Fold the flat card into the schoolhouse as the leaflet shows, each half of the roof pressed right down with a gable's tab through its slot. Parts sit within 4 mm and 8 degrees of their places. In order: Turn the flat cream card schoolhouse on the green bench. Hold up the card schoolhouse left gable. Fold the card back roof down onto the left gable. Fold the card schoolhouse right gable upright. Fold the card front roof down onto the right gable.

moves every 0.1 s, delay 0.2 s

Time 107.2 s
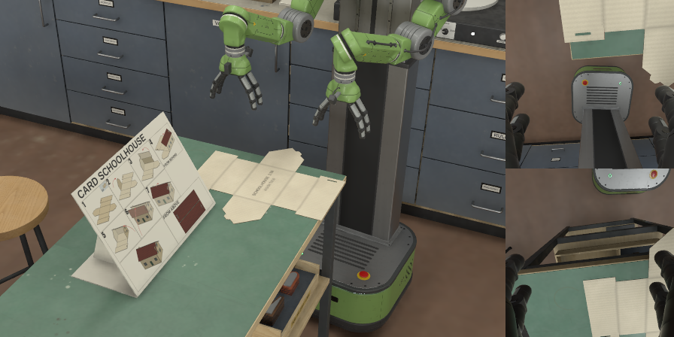C534 R483794787500600500587500450126t518426647i518574647m482574647r482426647e530757842 L561794745500600500413500550126t518574647i518426647m482426647r482574647e616749795

R501499501 L501499501
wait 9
Rt500498499i500503499m500503499r500497499
Rt500490495i500510495m500510495r500490495
Rt500481488i500520489m500520489r500480489
Rt500476483i500524484m500524484r500476484
Rt500481485i500520486m500520486r500480486
Rt500491491
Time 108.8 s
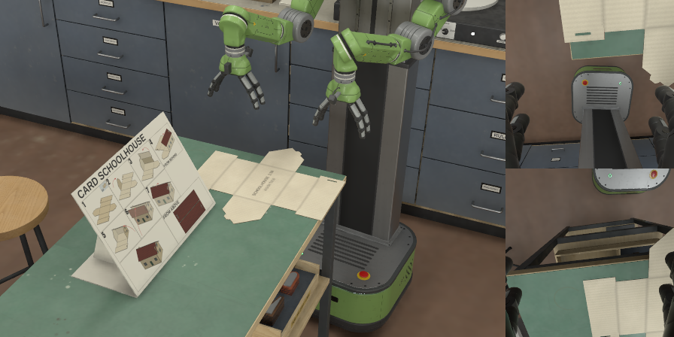C534 R483794787500600500587500450126t518413639i518587640m482587640r482413640e530757842 L561794745500600500413500550126t518574647i518426647m482426647r482574647e616749795

hold
Rt500500499
Rt500500501 Lt500499500i500501500m500501500r500499500
R500500500500498500500t500502502i500498502m500498502r500502502 L501500499500500501500t500494500i500506500m500506500r500494500
R499501498500494500500t500508506i500489508m500489508r500511508 L501501498501500502500t500488500i500512500m500512500r500488500
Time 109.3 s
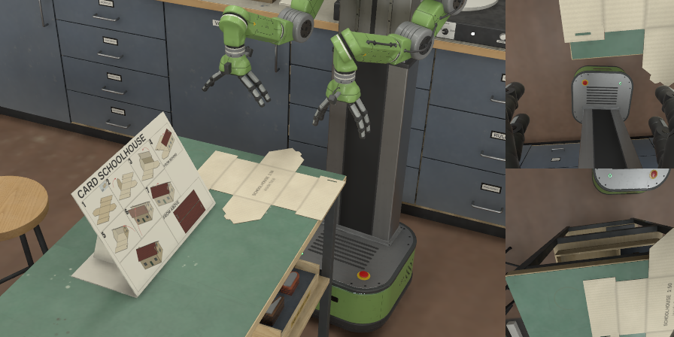C534 R483794787500600500587500450126t518399627i518602629m482602629r482398629e530757842 L561794745500600500413500550126t518574647i518426647m482426647r482574647e616749795

R498502495500488500500t500502501i500496503m500496503r500504503e499494498 L501502496502500503500t500489500i500512500m500512500r500488500e500502500
R498503493500483500500t500510506i500484510m500484510r500516510 L501502493503501505500t500491500i500511500m500511500r500489500e499503498
R497503492500481500500t500497498i500504497m500504497r500496497 L502502491503501506500t500494500i500511500m500511500r500489500
R497503493499481501500i500505496m500505496r500495496 L502503492503501506500t500495500i500511500m500511500r500489500
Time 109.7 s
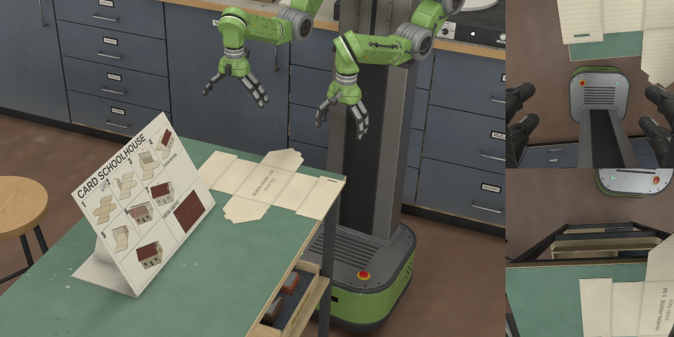C534 R483794786500600500591500458126t518404631i518595634m482595634r482405634e529756842 L561794744498600502413497550110t518563647i518437647m482437647r482563647e616750795

R497502492499481501500 L501502492503501505500t500495500i500511500m500511500r500489500
R497503493500480500500 L502502492503501505500t500493500i500511498m500511498r500489498
R497503492500480500500 L502502492503500506500t500492499i500511493m500511493r500489493
R497502492499480500500 L502502492503500506500t500491500i500512488m500512488r500488488
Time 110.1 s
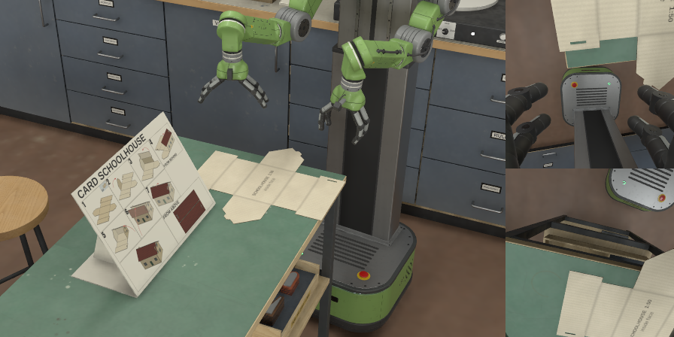C534 R481796782500600500599500488126t518402630i518599631m482599631r482401631e528755840 L561796740489599507415487551088t518555647i518451647m482451647r482549647e616751793

R498503493499481500500 L502502493503501506500t500491498i500512486m500512486r500488486
R497503493500481501500 L502503493503501505500t500491494i500504493m500504493r500496493
R497503492500481501500 L502503492503501505500t500491491i500504495m500504495r500496495
R497503492500480500500 L502503492503501506500t500491488
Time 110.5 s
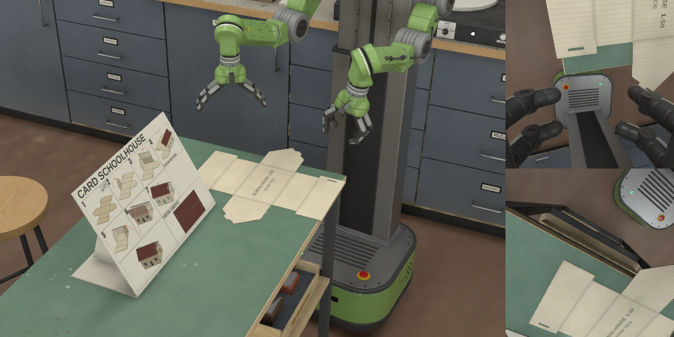C534 R480798779500600500599500516126t518402629i518599631m482599631r482401631e526755837 L561797737481597512417477551060t518544646i518467634m482467634r482533634e615752792

R497503492499480500500 L502502492503501506500t500489492i500504498m500504498r500496498
R497503493499481500500 L501503493504500505500t500487499i500515494m500515494r500485494
R497503493500481500500 L501503492504500505500t500502500i500500499m500500499r500500499
R497502492500480500500 L502503492503501506500t500502497
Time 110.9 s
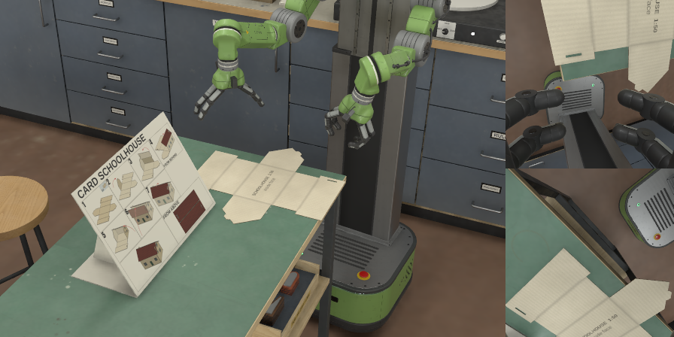C534 R478799775500600500590500544126t518402629i518599631m482599631r482401631e524754835 L561798733473595517420468550045t518531634i518470631m482470631r482530631e614753789

R497503492500480500500 L502502492503501506500t500504496i500492502m500492502r500508502
R497503492499481501500 L502502493503500506500t500500497
R498503493499481500500 L501502493503500505500
R497502493499481500500 L501502495502501504500
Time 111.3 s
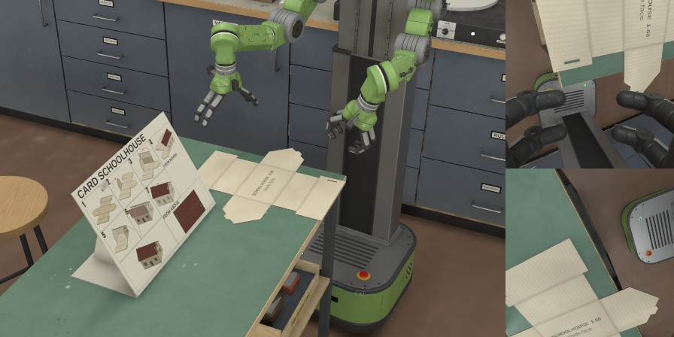C534 R477801772501600501574499567126t518402629i518599631m482599631r482401631e522753832 L562799730466591522423459549045t518531632i518470630m482470630r482530630e614754786

R497502494500483500500 L501500497
R498502495500486501500
R499501497500492501500
R500500500499497500500
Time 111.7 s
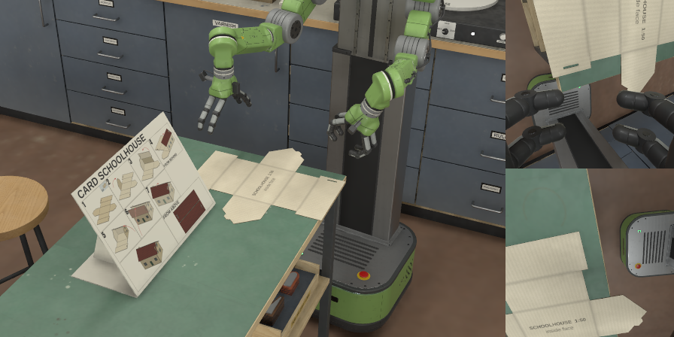C534 R475802768500600501554499584126t518402629i518599631m482599631r482401631e521752830 L562800728462589525425455549046t518531631i518469630m482469630r482531630e613754783

hold
R500499501500500500500
R500500501
hold
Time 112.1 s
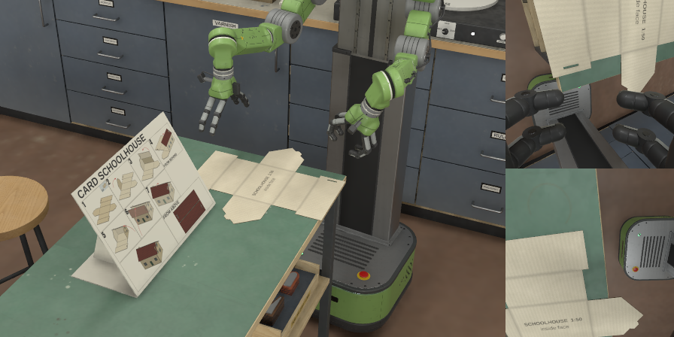C534 R475802768500600500550500587126t518402629i518599631m482599631r482401631e520752829 L562800728462589525425455549046t518531631i518469630m482469630r482531630e613754784

hold
R501499501
L501499502
R501499502
R501499502
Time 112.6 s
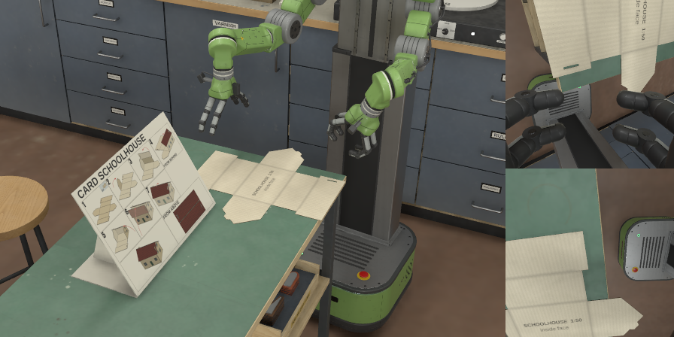C534 R475802768500600500550500587126t518402629i518599631m482599631r482401631e520752829 L562800728462589525425455549046t518531631i518469630m482469630r482531630e613754783

R501499501
hold
B501501501
B509505507
B522511516
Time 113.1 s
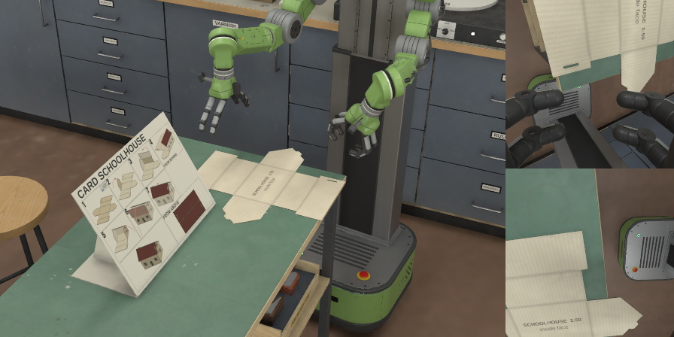C534 R475802768500600500550500587126t518402629i518599631m482599631r482401631e520752829 L562800728462589525425455549046t518531631i518469630m482469630r482531630e614754784

B534517525
B540521529
B538520529
B530515522
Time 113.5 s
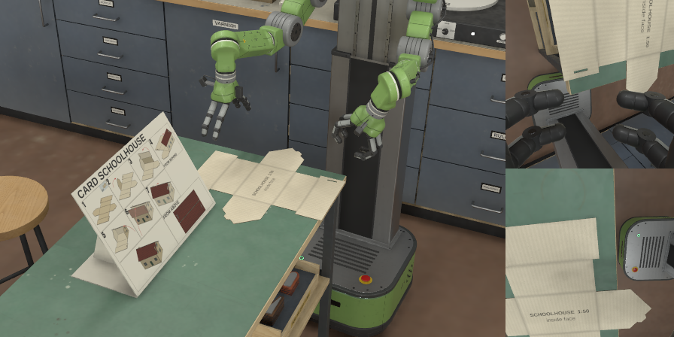C534 R478802757500600499546501589126t518402629i518599631m482599631r482401631e520752818 L566799721461589522423455546046t518531631i518469630m482469630r482531630e615754776

B515508512
hold
hold
hold
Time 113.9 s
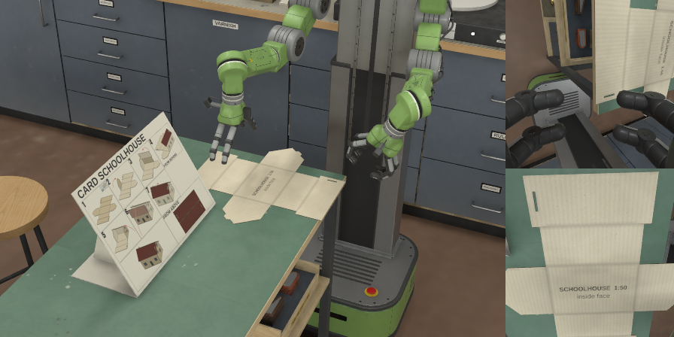C534 R483803731500600502541499591126t518402629i518599631m482599631r482401631e522752800 L573801701459589522421454540046t518531631i518469630m482469630r482531630e619754765

hold
hold
hold
hold
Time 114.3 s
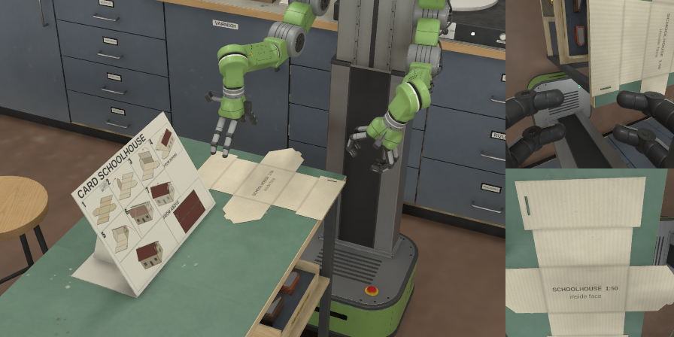C534 R483802737500600500541500591126t518402629i518599631m482599631r482401631e522752801 L573799706460589520421455541046t518531631i518469630m482469630r482531630e619754765

hold
hold
hold
R500501501 L500501501
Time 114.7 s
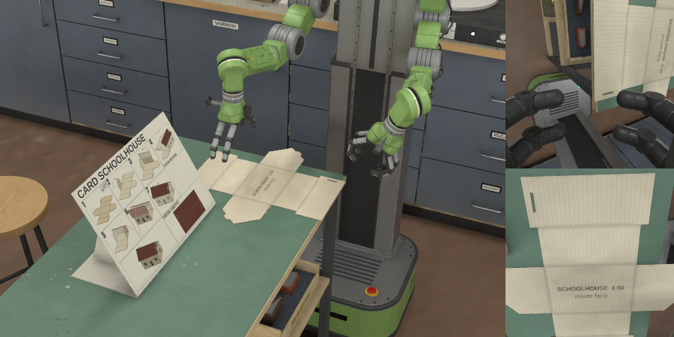C534 R483802734500600501541499591126t518402629i518599631m482599631r482401631e522752800 L573800703460589521421455541046t518531631i518469630m482469630r482531630e619754765

R500507498e499507498 L500507499e499507498
R500515498e499515499 L500515498e500515499
R501523500e500522500 L500523500e500522500
R501526502e500524501 L500526501e500524500
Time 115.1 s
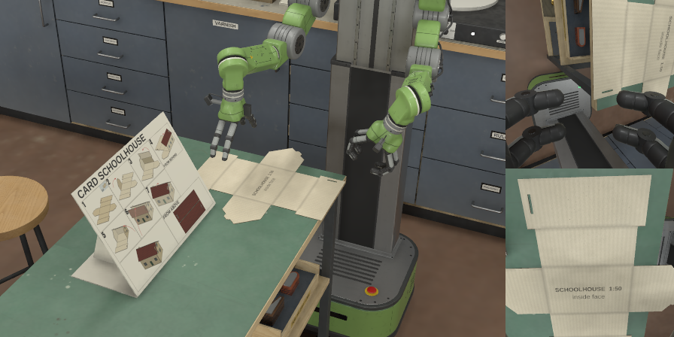C534 R483803735500600500541500591126t518402629i518599631m482599631r482401631e522753800 L573801704460589520421455541046t518531631i518469630m482469630r482531630e619755765

R501526502e500525500 L501526503e500525500
R500524502e500524500 L501523502e500524500
R500522501e500523499 L501522501e500523499
R500517501e499521499 L500518500e500521498
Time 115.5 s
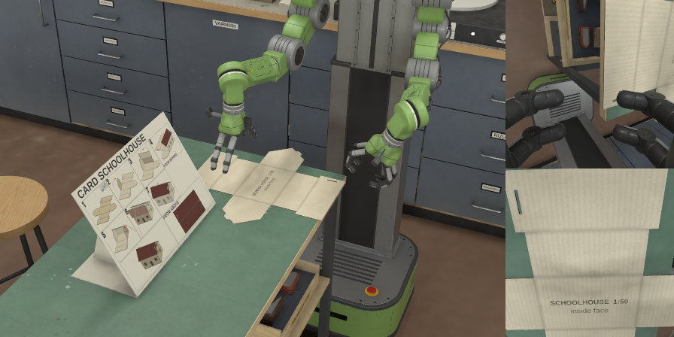C534 R483814735500600500541500591126t518402629i518599631m482599631r482401631e522763800 L573811704460589521421455541046t518531631i518469630m482469630r482531630e619765765

R500509500e499514499 L500510500e500514499
hold
R501499501
hold
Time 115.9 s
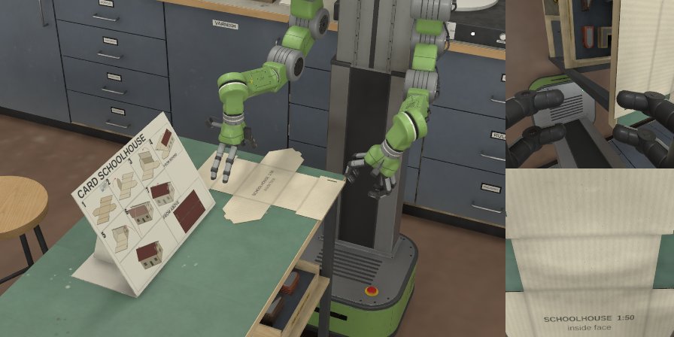C534 R483821735500600500541500591126t518402629i518599631m482599631r482401631e522771800 L573819704460589521421455541046t518531631i518469630m482469630r482531630e619773765

hold
R500509500
R500519499
R500524499
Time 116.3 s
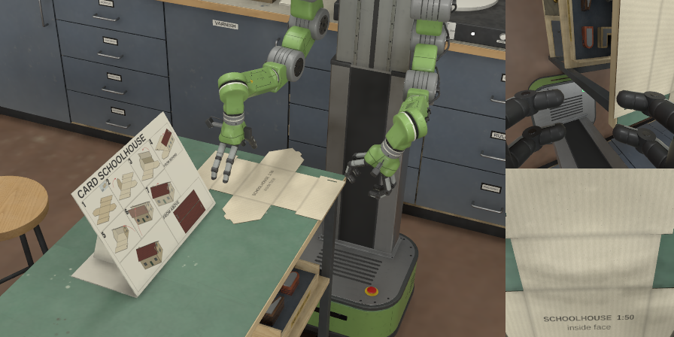C534 R483821735500600500541500591126t518402629i518599631m482599631r482401631e522771800 L573818704460589520421455541046t518531631i518469630m482469630r482531630e619773765

R500523500
R500518501
R501511501499499500500
R505505501499495500500
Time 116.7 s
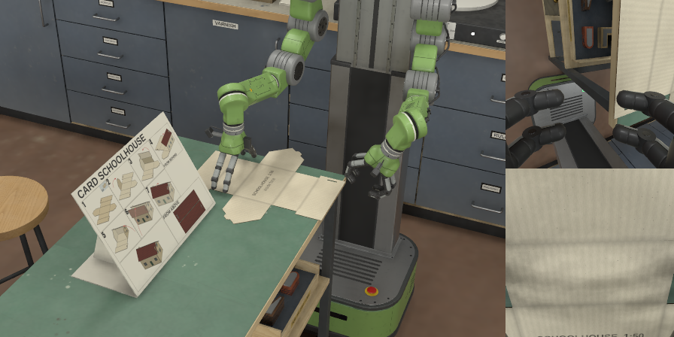C534 R483830734500600501541499591126t518402629i518599631m482599631r482401631e522774800 L573819704460589521421455541046t518531631i518469630m482469630r482531630e619773765

R510505501500491500500
R514504500500487500500t500504503i500493506m500493506r500508506
R519504499500484500500t500508505i500486509m500486509r500514509
R526504498500484500500t500512507i500480512m500481512r500520512
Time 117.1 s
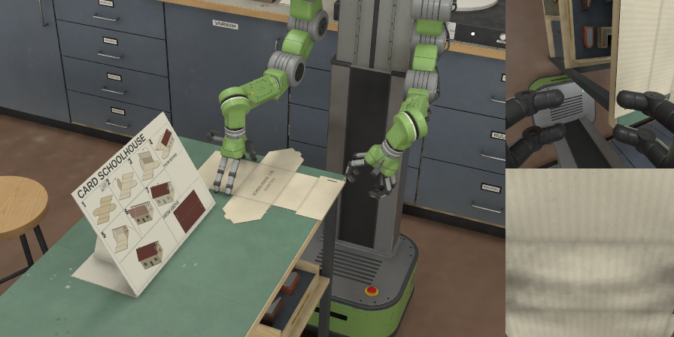C534 R484832734500600500535500594126t518401629i518601630m482601630r482399629e522775801 L573818704460589520421455541046t518531631i518469630m482469630r482531630e619773765

R531505497500484500500t500508505i500486509m500486509r500514509
R530507494500484499500t500501501i500494504m500495504r500506504
R526508492500484499500t500495497i500501499m500503498r500498499
R520508489500482499500m500502498
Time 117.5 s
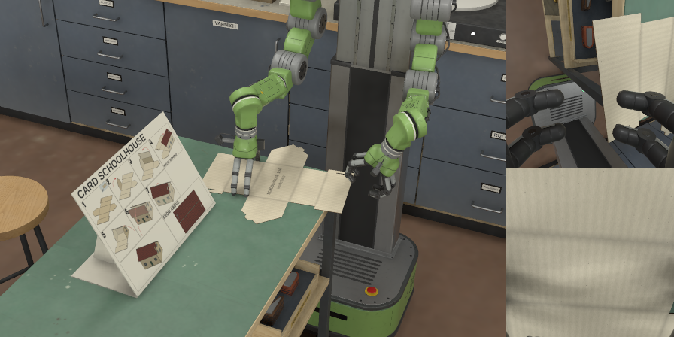C534 R493831732499600500514500599126t519408633i518596633m482594634r482405633e525775802 L573818704460589520421455541046t518531631i518469630m482469630r482531630e619773765

R516507488500481500500
R511505486500480500500t500499499i500500501m500499500r500501500
R508505486500480500500
R506505486500480499500
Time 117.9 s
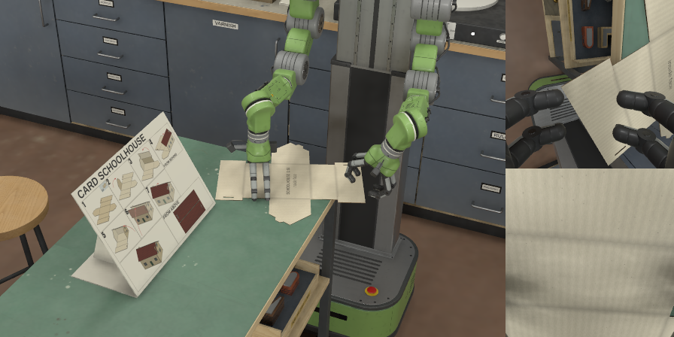C534 R501832727500600500489500599126t519403630i518599631m482599631r482400630e526775800 L573818704460589520421455541046t518531631i518469630m482469630r482531630e619773765

R505505486500480500500i500498501
R506505485500479500500t500501501i500496502m500498501r500501501
R507505486500479500500
R507505487500479500500
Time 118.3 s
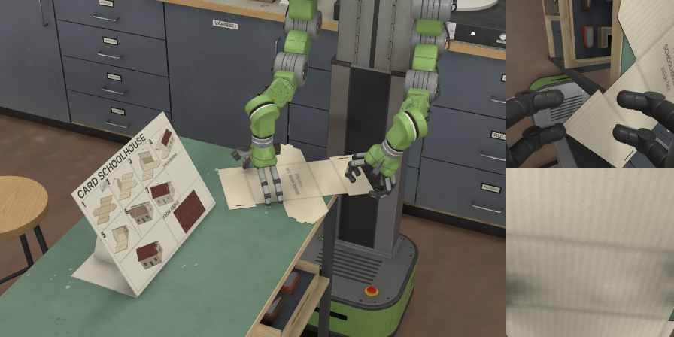C534 R503832721500600500463500593126t519402629i518601630m482599631r482403632e525773795 L573818704460589520421455541046t518531631i518469630m482469630r482531630e619773765

R508505487500479500500
R509505487500479500500
R510505488500479500500
R512505489499479500500
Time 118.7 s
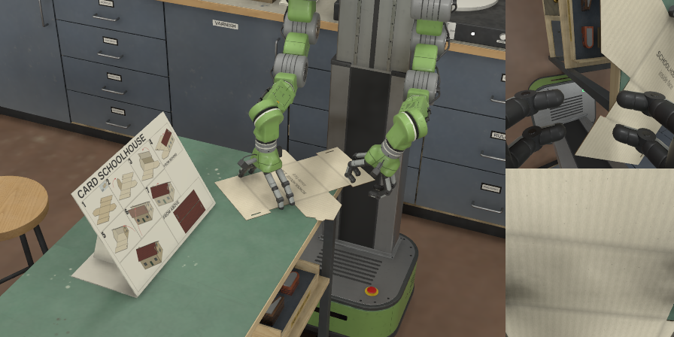C534 R506832715500600500439500579126t519403630i518599631m482598631r482401631e525771789 L573818704460589520421455541046t518531631i518469630m482469630r482531630e619773765

R513505490499479500500
R514505491500479499500
R514505492500479499500
R513505494500481500500
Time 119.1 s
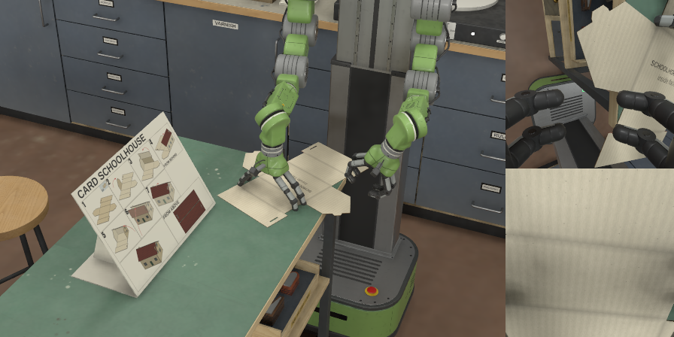C534 R510831709499600500419500559126t519403630i518598631m482598631r482401631e526770785 L573818704460589520421455541046t518531631i518469630m482469630r482531630e619773765

R512505495500483500500
R508501498500489499500t500499500i500500501m500501500r500501501
R504496501t500498498i500502498m500503498r500499499
R502490502t500496497i500503498m500504497r500497498
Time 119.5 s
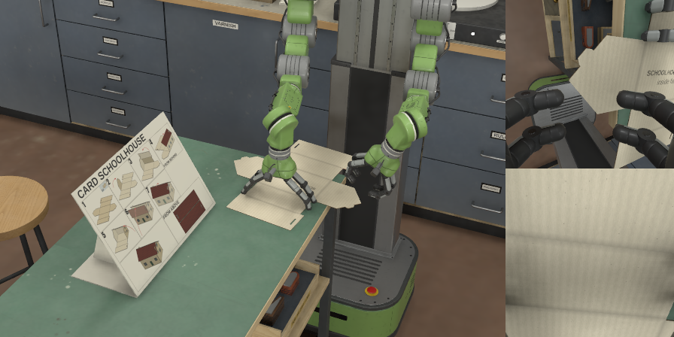C534 R515831706499600500407499536126t519403630i518598631m482598632r482401631e527768782 L573818704460589520421455541046t518531631i518469630m482469630r482531630e619773765

R501484502i500503498
R500484502i500503498
R500486501
R500491501
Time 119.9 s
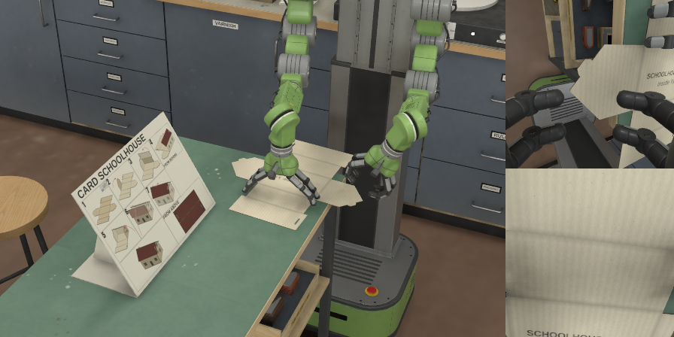C534 R516828706500600500405500533126t519399628i518601629m482600630r482398629e527767782 L573819704460589521421455541046t518531631i518469630m482469630r482531630e619773765

hold
hold
hold
hold
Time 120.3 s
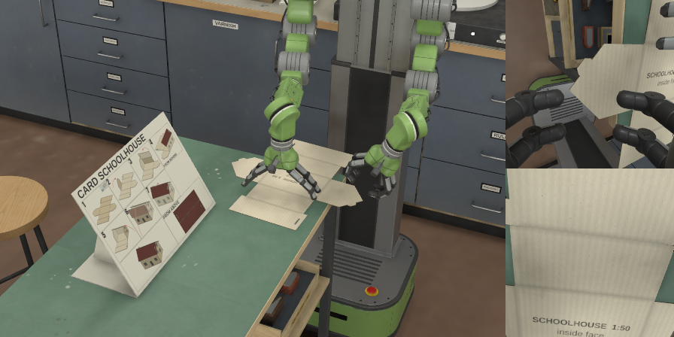C534 R516824706500600500405500533126t519399627i518602629m482601630r482398628e527766782 L573818704460589521421455541046t518531631i518469630m482469630r482531630e619773765

hold
Rt500504503i500496503m500498502r500504503
Rt500512511i500487510m500489509r500513510
Rt500521516i500478515m500479514r500522515
Rt500523516i500476515m500476515r500524515
Ri500482510m500482510r500518510
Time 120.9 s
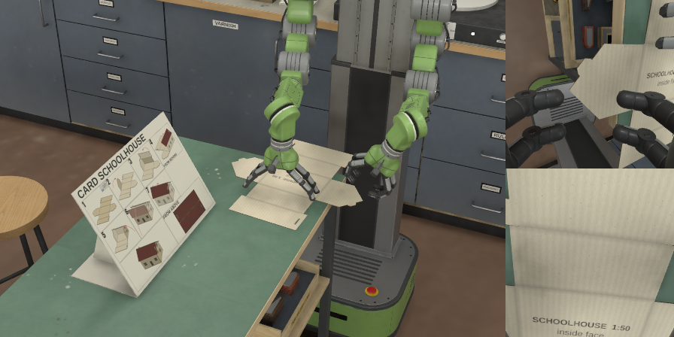C534 R516824706500600500405500533126t519406634i518596634m482596634r482404634e527766782 L573819704460589521421455541046t518531631i518469630m482469630r482531630e619773765

hold
hold
hold
R500499504500506500500t500503500i500497500m500496500r500503500
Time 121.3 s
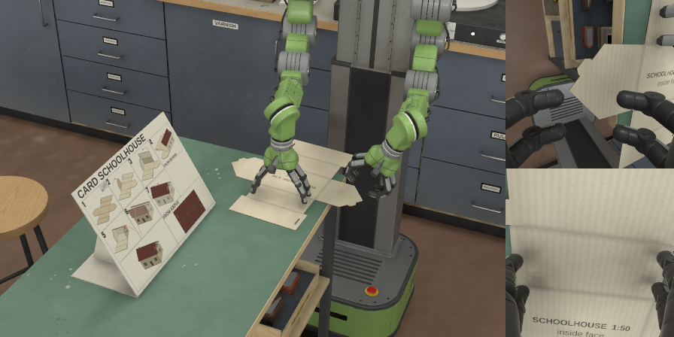C534 R516824706500600500405500533126t519426647i518575646m482575646r482425646e527766782 L573819704460589521421455541046t518531631i518469630m482469630r482531630e619773765

R500499508501513499500t500508500i500491500m500491500r500509500
R500499511501516498500t500511500i500488500m500489500r500512500
R500499512501517498500t500510500i500489500m500489500r500512500
R500499512501518498500t500508500i500489500m500489500r500511500
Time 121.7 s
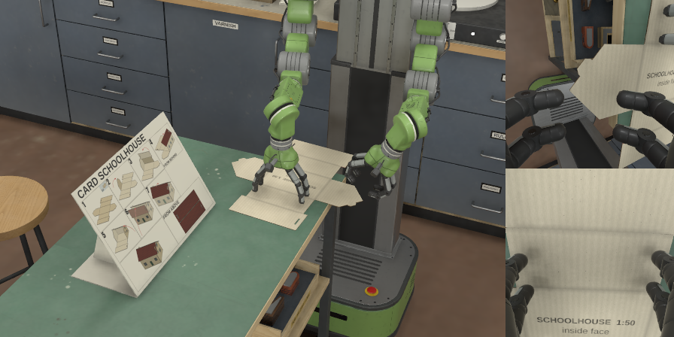C534 R516824708501600501410501543121t519432647i518568647m482568647r482432647e527766783 L573819704460589521421455541046t518531631i518469630m482469630r482531630e619773765

R500499512501518498500t500506500i500489500m500489500r500511500
R500498512500518498500t500505500i500489500m500489500r500511500
R500498512501518498500t500506500i500489500m500489500r500511500
R500498512501518498500t500507500i500489497m500489497r500512496
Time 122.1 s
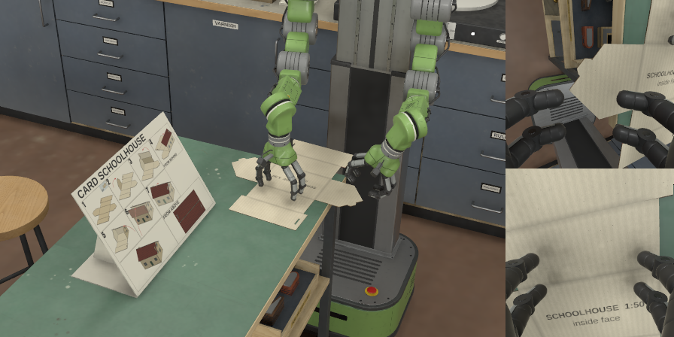C534 R516824712504600501424503565096t519442647i518554647m482554647r482446647e527768787 L573819704460589521421455541046t518531631i518469630m482469630r482531630e619773765

R500498512501518498500t500508499i500489492m500489492r500512491
R500499513501518498500t500508500i500488487m500488487r500512486
R500498513501518498500t500509497i500488487m500488487r500511488
R500498513501518498500t500509493i500491491m500491491r500504493
